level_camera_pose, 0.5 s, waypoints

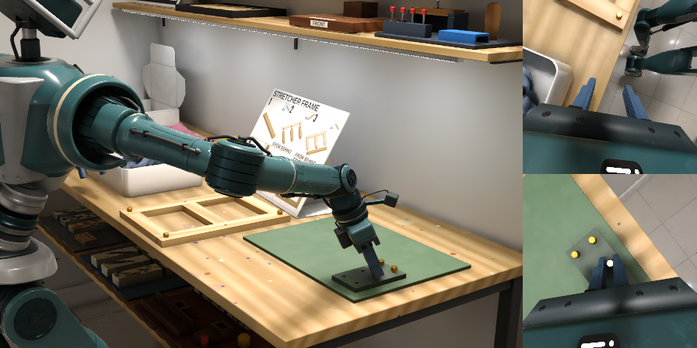R 238 607 1413, 42 91 5, 12 -1 -99, 12. L -447 556 1936, 29 91 -30, -73 0 -69, 50. Base. Camera 1445, 0 28 96, 100 -1 0
R559652603542591505512499401012 L388639734529591470427500431050 B500500500

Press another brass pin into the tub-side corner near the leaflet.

R559649603542591505512499401000
